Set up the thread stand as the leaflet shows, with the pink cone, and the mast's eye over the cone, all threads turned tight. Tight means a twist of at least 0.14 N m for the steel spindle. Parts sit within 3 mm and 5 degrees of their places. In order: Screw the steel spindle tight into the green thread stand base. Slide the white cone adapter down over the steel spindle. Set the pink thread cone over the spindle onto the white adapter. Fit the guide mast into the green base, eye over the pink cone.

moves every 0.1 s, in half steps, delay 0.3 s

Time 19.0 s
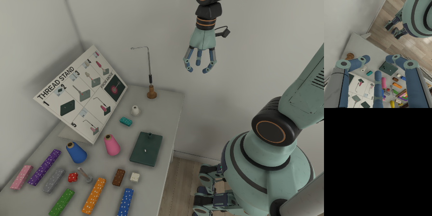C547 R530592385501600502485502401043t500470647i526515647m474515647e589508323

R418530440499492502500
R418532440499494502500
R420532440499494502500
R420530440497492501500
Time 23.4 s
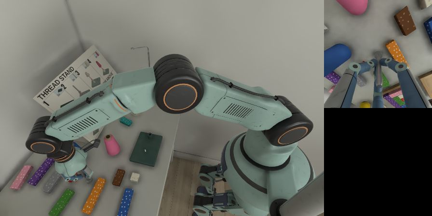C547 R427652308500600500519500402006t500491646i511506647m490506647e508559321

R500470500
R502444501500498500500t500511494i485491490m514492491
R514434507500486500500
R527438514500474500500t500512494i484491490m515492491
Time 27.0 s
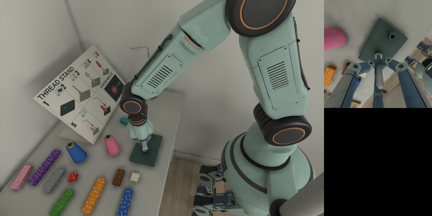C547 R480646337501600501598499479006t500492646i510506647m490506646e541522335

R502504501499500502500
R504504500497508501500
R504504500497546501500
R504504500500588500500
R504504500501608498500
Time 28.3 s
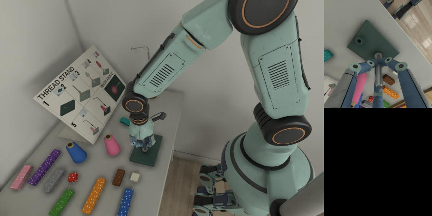C547 R481646338500600500488500401005t500491646i511505646m490506646e542522336

R499504497500614500500
R499504497500614500500
R499504497501614498500
R496504499501612498500t500515492i478491486m519489488
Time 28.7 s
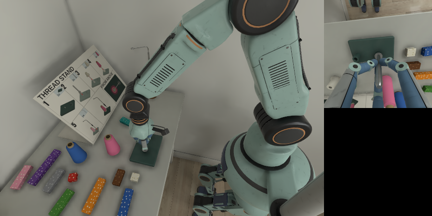C547 R481646338500600500413500451005t500491646i511505646m490506646e542522336

R496504499502614501500
R498504499502612501500
R497504501500612500500
R497504501500612500500
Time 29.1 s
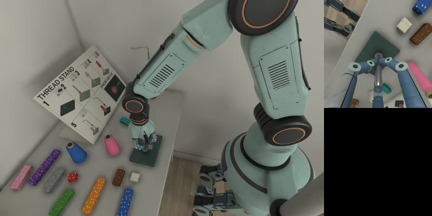C547 R481647337500600500403500522006t500491646i511505646m490506646e542522336

R497504501500612500500
R497504501500614500500
R499504502502614501500
R499504502503614499500
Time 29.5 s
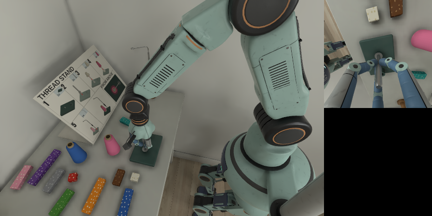C547 R481647337500600500451500587006t500491646i511505646m490506646e542522335

R499504502501612498500
R500504504500610500500
R501504503502612501500
R501504503503612499500i477492486m519489487
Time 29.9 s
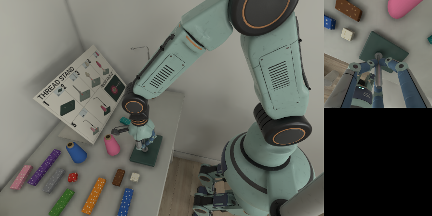C547 R480647337500600500533500594006t500491646i511505646m490506646e542522335

R501504503501604498500
R503504503500566500500
R504504501500524500500
hold
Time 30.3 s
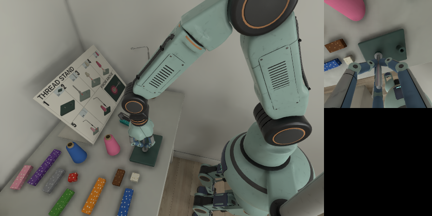C547 R480647337500600500592500540006t500491646i510506646m490506646e542522335

hold
R504506501t500508496i488495494m510494494
R504506501501492498500t500499500i499500500m501500500
R504506501500454500500t500498500i502501500m498501500
R502506501498412499500t500496500i504502500m497502500
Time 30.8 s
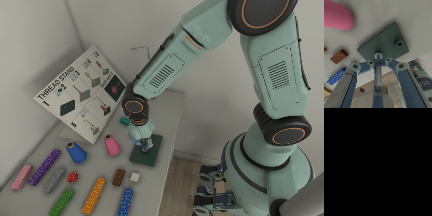C547 R480647337500600500598500521006t500491646i510506646m490506646e542522335

R502502501498394499500i503502500
R500500500500390500500m498502500
R500500500500388500500i500501500m500501500
R500500500500390500500i499500500
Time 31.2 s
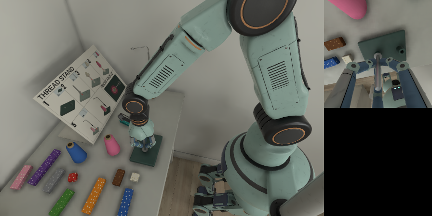C547 R481647337500600500579500561012t500487647i513507646m487507646e541522336

R500500500497392501500t500498500
R500500500497390501500
R500500500500390500500i501500500
R500500500500390500500i501500500
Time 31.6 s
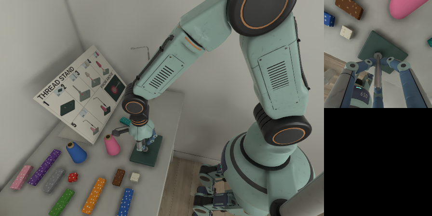C547 R481647337500600501508499600014t500486647i513508647m487508646e541522335

R500500500498390499500m499500500
R500500500498390499500
R500500500500390500500
R500500500499390502500
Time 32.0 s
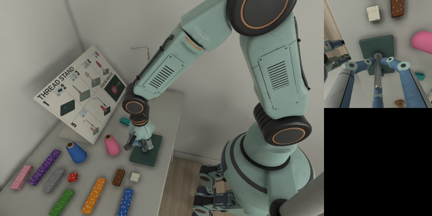C547 R481647337500600500431500573016t500484647i514508647m487508646e541522335

R500500500497388501500
R500500500500390500500
R500500500500392500500
R500500500500390500500
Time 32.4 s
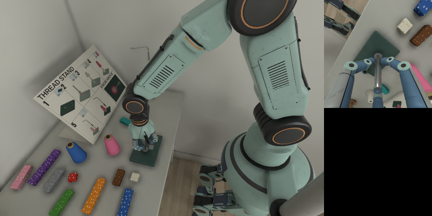C547 R481647337500600500400500498016t500484647i514508647m486508646e541522336

R500500500500390500500
R500500500500390500500
R500500500498388499500
R500500500498388499500
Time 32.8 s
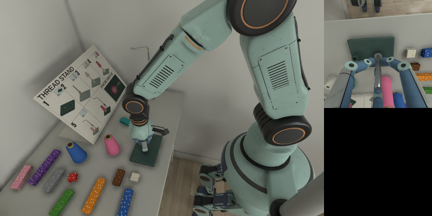C547 R481647338500600500434500425016t500484647i514508647m486508646e541522336

R500500500499388502500
R500500500499390502500
R500500500500392500500
R500500500500392500500
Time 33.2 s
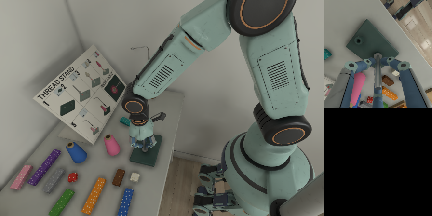C547 R481647337500600500523500403016t500484647i514508647m486508646e541522336

R500500500500392500500
R500500500500398500500
R500500500498434499500
hold
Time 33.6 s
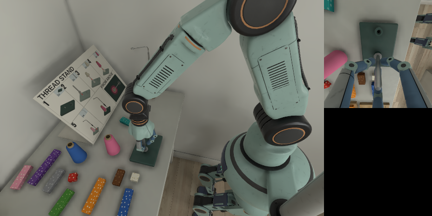C547 R481647338500600500587500450016t500484647i514508647m486508646e541522335

hold
hold
Rt500506500i496498500m504498500
hold
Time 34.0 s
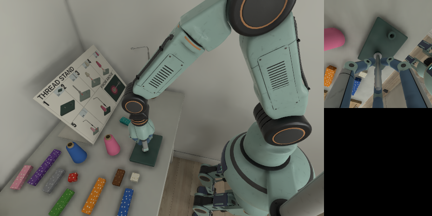C547 R481647337501600500597499477016t500484647i514508647m486508646e541522336

Rt500506500i496498500
R500500500500502500500t500500499i495497500m504498500
Rt500504498i496498498m503498498
R500502500500508500500t500510495i489494494m510494494
R500502500502548501500t500516492i483491488m517490489
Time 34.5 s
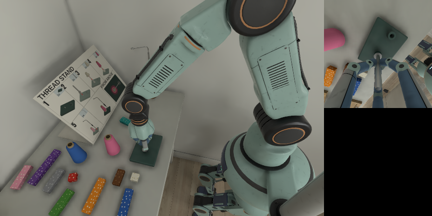C547 R481647338500600500597500477009t500488648i511506647m488507647e541522336

R500500500502588501500t500517491i482490487m518489488
R501500498500606500500
R500500500500610500500
R500500500500612500500t500515492
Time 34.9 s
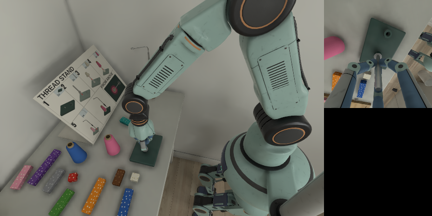C547 R481647338500600500588500453006t500489647i510505646m490507646e541522336

R501500498501610498500
R500500500501610498500
R500500500500610500500
R500500500502612501500
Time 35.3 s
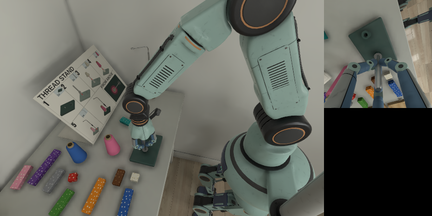C547 R481647338500600500525500403006t500489647i510505646m491507646e541522336

R500500500501610498500
R498500499501612498500i481491488m516487488
R500500500500612500500
R500500500502610501500
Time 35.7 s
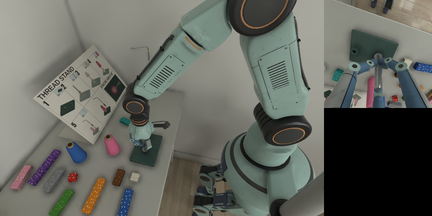C547 R481647337500600500446500416006t500490647i510505646m491507646e541522336

R500500500500610500500
R500500500500610500500
R500500500500612500500
R500500500501610498500
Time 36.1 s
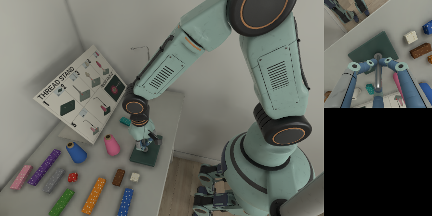C547 R481648337500600500401500484006t500489647i510505646m491506646e541522336

R500500500501612498500
R500500500502612501500
R500500500502610501500
R500500500500612500500
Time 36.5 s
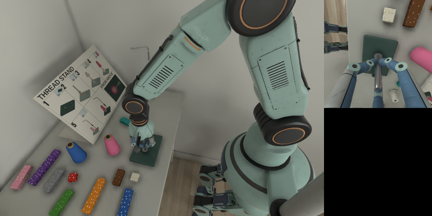C547 R481648337501600500430501571006t500490647i510505646m491506646e541523336

R499500502500610500500i481492488m515486489
R500500500503610499500
R500500500503610499500
R502500501500610500500
